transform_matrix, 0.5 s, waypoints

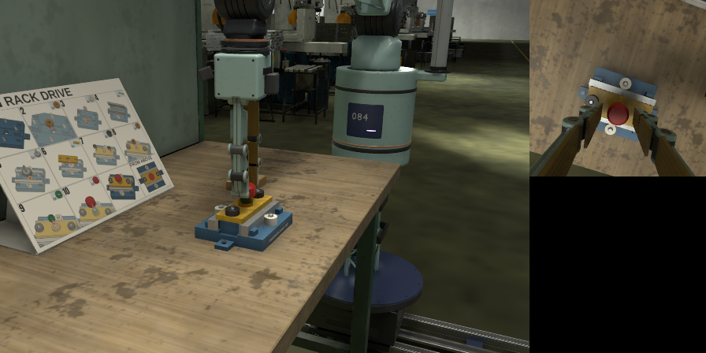R 1020 -25 108, 0 0 -100, -98 -18 0, 59. Base. Camera 1849 387 401, -87 -39 -30, -41 91 1
matrix: 0.180 -0.984 0.000 1.020 -0.984 -0.180 0.001 -0.025 -0.001 0.000 -1.000 0.108; gripper: 0.059
base: 0.000 0.000 0.000

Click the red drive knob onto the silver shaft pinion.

matrix: 0.164 -0.987 -0.002 1.020 -0.987 -0.164 0.001 -0.025 -0.002 0.001 -1.000 0.143
